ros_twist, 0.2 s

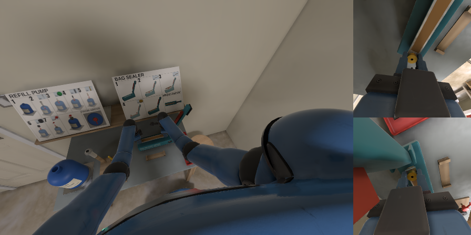R 577 -109 109, 0 0 -100, -96 28 0, 26. L 592 100 109, 0 0 -100, -98 -19 0, 25. Base. Camera 100 -26 968, 56 -21 -80, -35 -94 0

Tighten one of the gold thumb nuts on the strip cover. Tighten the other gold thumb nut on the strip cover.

right_twist: {linear: {x: 0.000, y: 0.000, z: 0.000}, angular: {x: 0.00, y: 0.00, z: 0.00}}
right_gripper: {position: 0.044}
left_twist: {linear: {x: 0.000, y: 0.000, z: 0.000}, angular: {x: 0.00, y: 0.00, z: 0.00}}
left_gripper: {position: 0.044}
cmd_vel: {linear: {x: 0.000, y: 0.000}, angular: {z: 0.00}}
